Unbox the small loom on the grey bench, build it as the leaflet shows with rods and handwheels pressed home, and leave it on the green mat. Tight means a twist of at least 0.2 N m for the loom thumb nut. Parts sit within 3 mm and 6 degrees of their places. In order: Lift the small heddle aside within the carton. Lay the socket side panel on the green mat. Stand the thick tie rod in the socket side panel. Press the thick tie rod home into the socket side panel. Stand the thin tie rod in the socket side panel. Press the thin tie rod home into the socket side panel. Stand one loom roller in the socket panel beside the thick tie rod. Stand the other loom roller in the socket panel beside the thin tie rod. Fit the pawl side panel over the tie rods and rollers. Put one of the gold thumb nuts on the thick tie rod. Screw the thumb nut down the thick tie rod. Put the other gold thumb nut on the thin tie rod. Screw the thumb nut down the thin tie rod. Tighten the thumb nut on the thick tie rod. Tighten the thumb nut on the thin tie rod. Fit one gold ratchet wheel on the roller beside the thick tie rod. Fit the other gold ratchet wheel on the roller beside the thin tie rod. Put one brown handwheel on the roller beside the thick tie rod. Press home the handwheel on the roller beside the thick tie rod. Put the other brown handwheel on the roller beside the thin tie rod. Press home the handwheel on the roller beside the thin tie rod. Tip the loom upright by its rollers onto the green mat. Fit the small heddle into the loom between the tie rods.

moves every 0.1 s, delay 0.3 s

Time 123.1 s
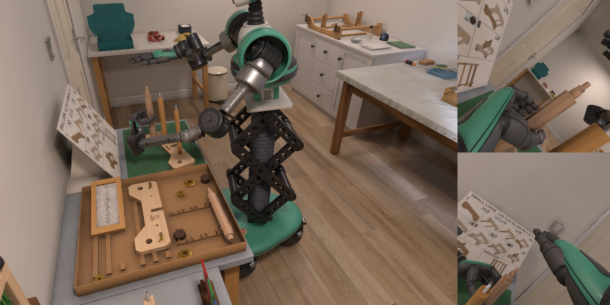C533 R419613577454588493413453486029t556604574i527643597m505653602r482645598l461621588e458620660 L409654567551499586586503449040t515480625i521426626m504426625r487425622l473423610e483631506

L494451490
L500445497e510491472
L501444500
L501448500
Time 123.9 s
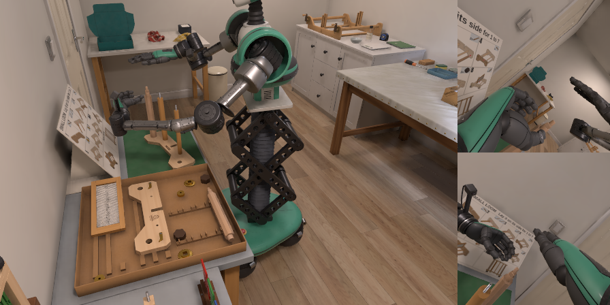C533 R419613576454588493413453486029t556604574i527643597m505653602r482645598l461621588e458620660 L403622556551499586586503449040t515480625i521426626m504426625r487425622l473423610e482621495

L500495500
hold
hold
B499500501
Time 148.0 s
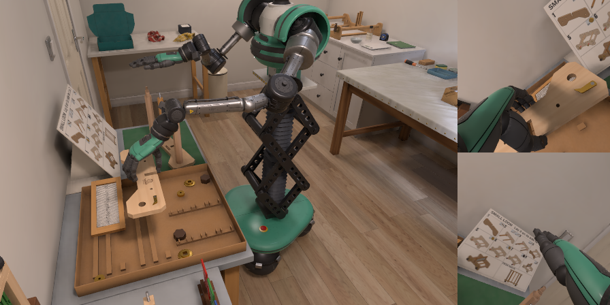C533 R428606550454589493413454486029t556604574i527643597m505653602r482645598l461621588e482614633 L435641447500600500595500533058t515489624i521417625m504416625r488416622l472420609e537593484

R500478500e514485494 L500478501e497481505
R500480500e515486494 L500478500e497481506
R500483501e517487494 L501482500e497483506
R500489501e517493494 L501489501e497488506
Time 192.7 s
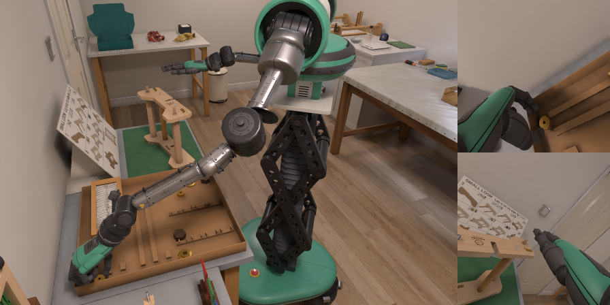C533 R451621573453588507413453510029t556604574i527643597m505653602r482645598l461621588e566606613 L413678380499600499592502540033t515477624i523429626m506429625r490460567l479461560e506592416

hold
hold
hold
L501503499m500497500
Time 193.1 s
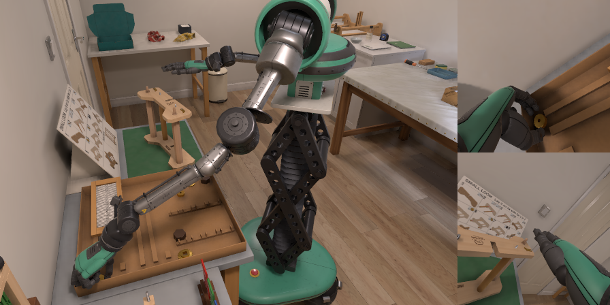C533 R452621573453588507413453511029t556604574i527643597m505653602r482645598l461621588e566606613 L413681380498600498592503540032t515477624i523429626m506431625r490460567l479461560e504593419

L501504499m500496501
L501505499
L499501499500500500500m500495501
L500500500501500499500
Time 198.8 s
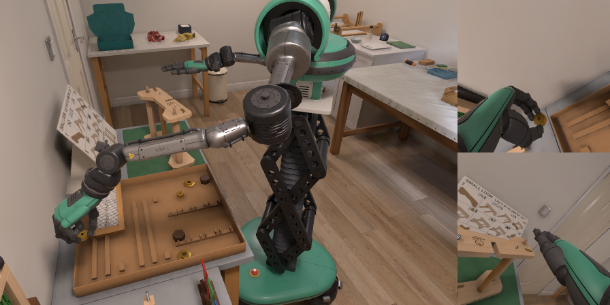C533 R450621572453588507412453509029t556604574i527643597m505653602r482645598l461621588e564606616 L415640378499600500591501542017t516472624i524436625m506443625r490457556l478458551e521571400

L500497505499500500500 B522445566
B524440573
Lt501491498m500504498 B526436578
B527435580
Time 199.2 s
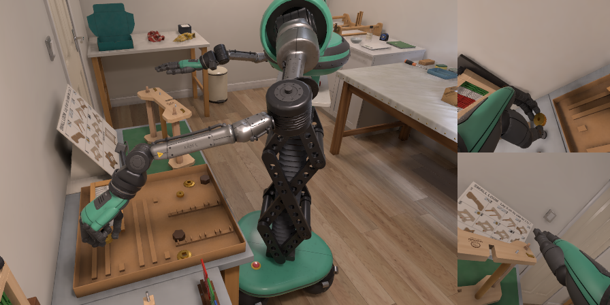C533 R443621575453588500412453497029t556604574i527643597m505653602r482645598l461621588e547606635 L434639378499600499584501554018t515472624i524436625m506443625r490457556l478458551e538571416

B527435579
B525438576
B523442571
B521448563
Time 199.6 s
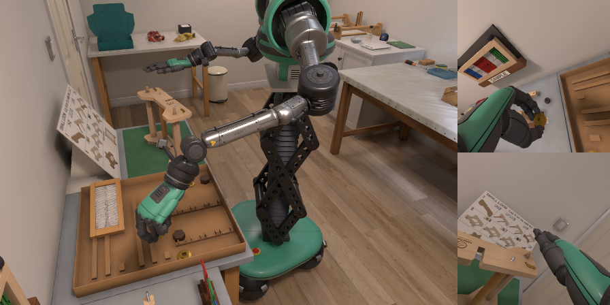C533 R430621576454588489415453478029t556604574i527643597m505653602r482645598l461621588e518606658 L464639382499600499570502571018t515472624i524436626m506443625r490457556l478458551e558571442

B517456553
B513465542
B508476530
B504487516
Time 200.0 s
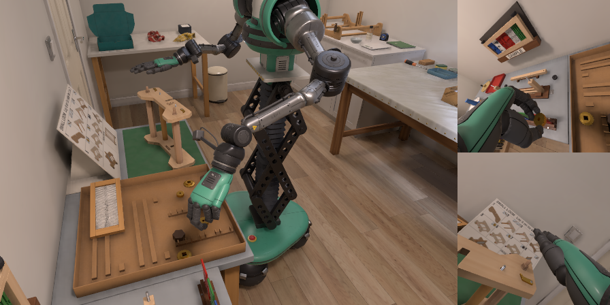C533 R418621576457588480421453462029t556604574i527643597m505653602r482645598l461621588e491606671 L489639392499600498555502583018t515472624i524436626m506443625r490457556l478458551e569571466

hold
hold
hold
hold
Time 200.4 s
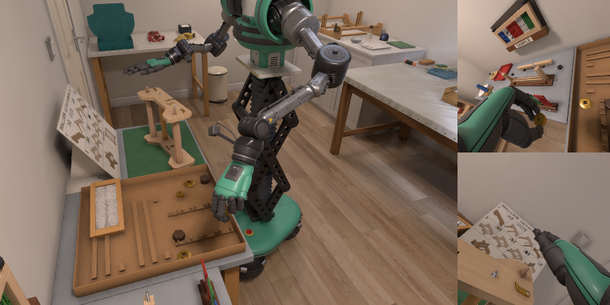C533 R413622575459588477424453456029t556604574i527643597m505653602r482645598l461621588e482606674 L498638397500600498549502587018t515472624i524436626m506443625r490457556l478458551e572571474

hold
hold
hold
hold
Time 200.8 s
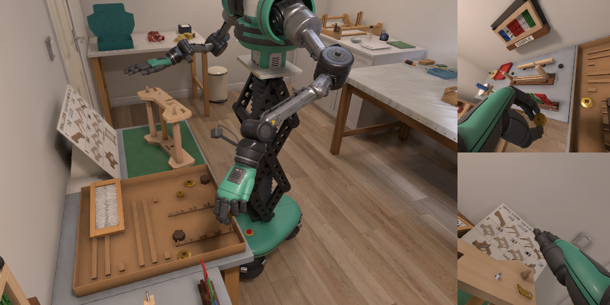C533 R414621573458588478424453456029t556604574i527643597m505653602r482645598l461621588e482606674 L499639395499600499549502587018t515472624i524436626m506443625r490457556l478458551e572571474

hold
hold
R499490504500497500500 L493493505
R498478508500494500500 L484486510500501500500
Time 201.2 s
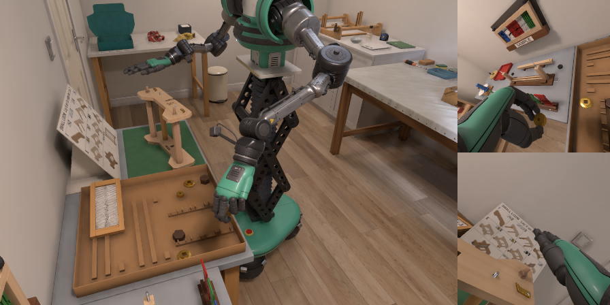C533 R414621574458588477424453456029t556604574i527643597m505653602r482645598l461621588e482606674 L498639396499600498549502587018t515472624i524436626m506443625r490457556l478458551e572571474

R497466512500490500500 L474476515500502500500
R497459514500487500500 L468471518500503500500
R496453515500485500500 L463467521500504500500
R496450516500484500500 L461466524500504500500t502490498i499506498
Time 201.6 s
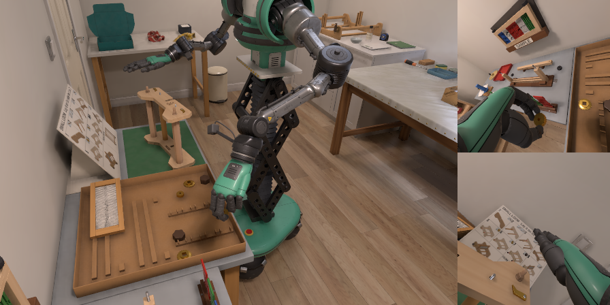C533 R413616575460588475426453452029t556604574i527643597m505653602r482645598l461621588e479601679 L494636398499600498550502587018t515472624i524436626m506443625r490457556l478458551e571570473

R496449516500483500500 L461466527500504501500
R496449517500483499500 L462469531500505501500t501488497m499505498
R496451520500483499500 L463475537500505501500t501486496i499507498
R494455526500483499500 L465479542500504500500
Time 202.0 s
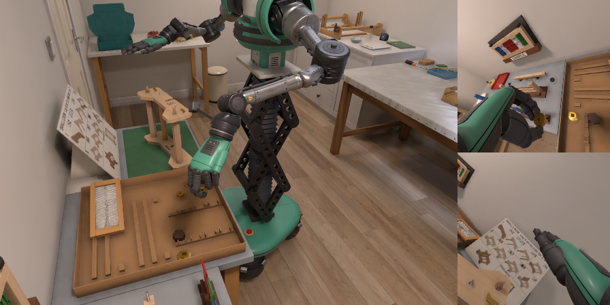C533 R412597581465588468438453437029t556604574i527643597m505653602r482645598l461621588e472584691 L479622407499600498554502584018t516472624i524436625m506443625r490457556l478458551e566565470

R492467536499483499500 L468485547500504500500
R490481546499483499500 L471490550500505501500
R489497552499484499500 L475495553500505501500
R489509551499484499500 L477498554500504501500
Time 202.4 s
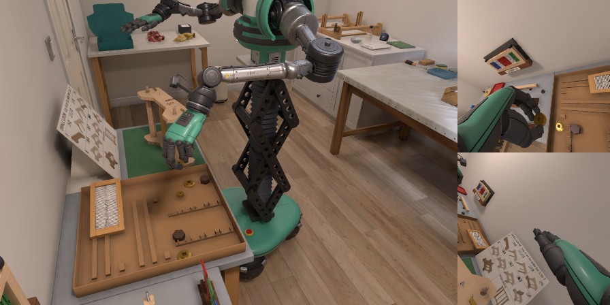C533 R411578590474588461455453424029t556604574i527643597m505653602r482645598l461621588e472566701 L464613422499600498559503581017t516472624i524436625m506443625r490457556l478458551e561567469

R489518545499485500500 L477499554500504500500
R491522538500486500500 L477500553501504500500
R493521529500490499500 L477500553501505501500
R496516520500493499500 L477500554500505501500
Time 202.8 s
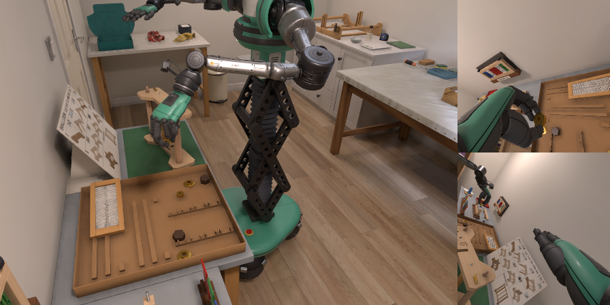C533 R407577609484588455473452416029t556604574i527643597m505653602r482645598l461621588e480556708 L454611444497600497564504577017t516471624i524436625m506443625r490457556l478458551e555574471

R498509511 L478500554500504500500
L478499554500504500500t500489497m500504499e469517511
L478499554501505501500t500488497
L477500553501505501500t500487497m500505498
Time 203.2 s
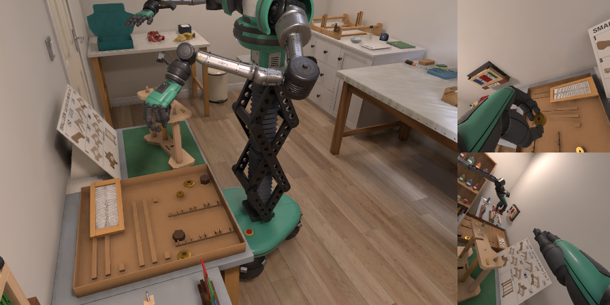C533 R405584619489588453485452414029t556604574i527643597m505653602r482645598l461621588e481559708 L444611466497600497569504572017t516471624i524436625m506443625r490457556l478458551e545583475

L477500554500504500500i499508497
L477500554500504500500t501491498i499506498m500503498
L477499554500504501500t501490497m500504498
L477500554500505501500t501488497i499507498
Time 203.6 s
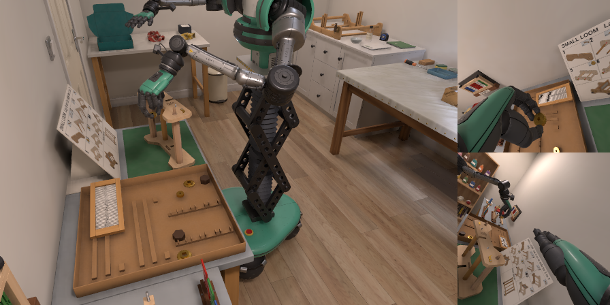C533 R405584620490588453485452413029t556604574i527643597m505653602r482645598l461621588e481559708 L435611488496600498573504568017t515471624i524436625m506443626r490457556l478458551e531589481

L479500554500504500500t501491498i499505499m500503499e466505525
L481500555500504500500e467503526
L486499556500504501500t501490497i499506498e471503526
L492500558501505501500t501491498
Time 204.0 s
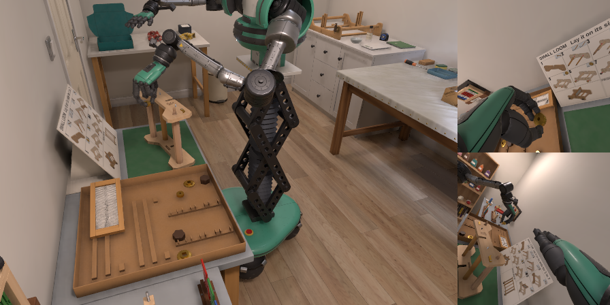C533 R405584620490588453484452413029t556604574i527643597m505653602r482645598l461621588e481559708 L425611510496600498577505563017t515472624i524436625m506443625r490457556l478458551e517593491

L500499558501505501500
L507499557500504501500
L514499556500504500500
L517501554500504500500
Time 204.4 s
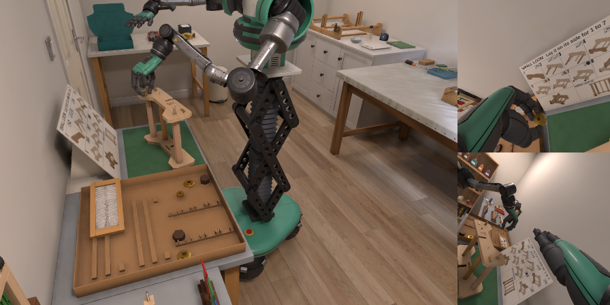C533 R405584620490588453484452413029t556604574i527643597m505653602r482645598l461621588e481559708 L420611533495600498581505559018t515472624i524436625m506443626r490457556l478458551e507595502

L515510545500504500500
L511518533
L506521517e504506505
L502519506501501500500
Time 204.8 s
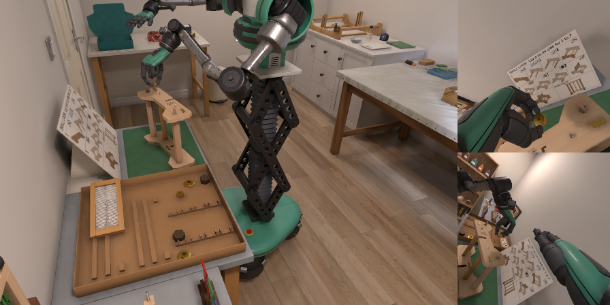C533 R405584620490588453484452413029t556604574i527643597m505653602r482645598l461621588e481559708 L426611556494600498584506554018t515472624i524436625m506443625r490457556l478458551e503598512

L500512499
hold
hold
hold
